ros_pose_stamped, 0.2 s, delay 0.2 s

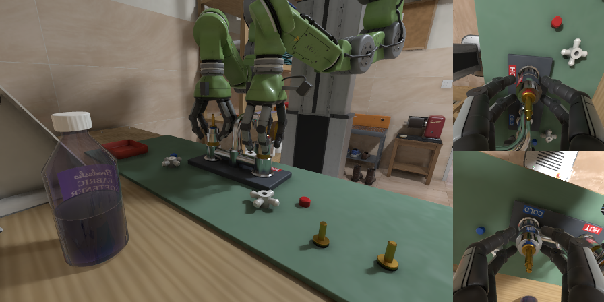R 488 -76 96, 0 0 -100, -30 96 0, 40, tips 19 -28 146, 18 28 146, -18 28 147, -18 -28 147. L 490 84 96, 0 0 -100, 100 5 0, 40, tips 18 28 147, 18 -29 146, -18 -28 147, -18 29 147. Base. Camera 911 328 228, -73 -62 -30, -65 76 0
right_pose: {position: {x: 0.4880, y: -0.0764, z: 0.0959}, orientation: {x: -0.150, y: 0.989, z: 0.000, w: 0.000}}
right_gripper: {position: 0.0396}
right_thumb: {thumb_x: 0.0185, thumb_y: -0.0279, thumb_z: 0.1464}
right_index: {index_x: 0.0184, index_y: 0.0276, index_z: 0.1462}
right_middle: {middle_x: -0.0184, middle_y: 0.0281, middle_z: 0.1469}
right_ring: {ring_x: -0.0184, ring_y: -0.0285, ring_z: 0.1466}
left_pose: {position: {x: 0.4899, y: 0.0841, z: 0.0960}, orientation: {x: 0.688, y: 0.725, z: -0.002, w: 0.001}}
left_gripper: {position: 0.0403}
left_thumb: {thumb_x: 0.0185, thumb_y: 0.0278, thumb_z: 0.1465}
left_index: {index_x: 0.0184, index_y: -0.0285, index_z: 0.1465}
left_middle: {middle_x: -0.0184, middle_y: -0.0280, middle_z: 0.1466}
left_ring: {ring_x: -0.0184, ring_y: 0.0286, ring_z: 0.1466}
base: {forward: 0.0000, left: 0.0000, turn_left: 0.000}

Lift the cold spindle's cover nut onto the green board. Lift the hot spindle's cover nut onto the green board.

right_pose: {position: {x: 0.4881, y: -0.0764, z: 0.0957}, orientation: {x: 0.326, y: 0.945, z: 0.000, w: 0.000}}
right_thumb: {thumb_x: 0.0179, thumb_y: -0.0277, thumb_z: 0.1471}
right_index: {index_x: 0.0184, index_y: 0.0278, index_z: 0.1462}
right_middle: {middle_x: -0.0184, middle_y: 0.0280, middle_z: 0.1470}
right_ring: {ring_x: -0.0184, ring_y: -0.0284, ring_z: 0.1466}
left_pose: {position: {x: 0.4896, y: 0.0842, z: 0.0963}, orientation: {x: 0.947, y: 0.322, z: -0.001, w: 0.000}}
left_gripper: {position: 0.0402}
left_thumb: {thumb_x: 0.0186, thumb_y: 0.0282, thumb_z: 0.1460}
left_index: {index_x: 0.0184, index_y: -0.0288, index_z: 0.1461}
left_middle: {middle_x: -0.0184, middle_y: -0.0278, middle_z: 0.1462}
left_ring: {ring_x: -0.0184, ring_y: 0.0288, ring_z: 0.1464}
base: {forward: 0.0000, left: -0.0001, turn_left: 0.000}
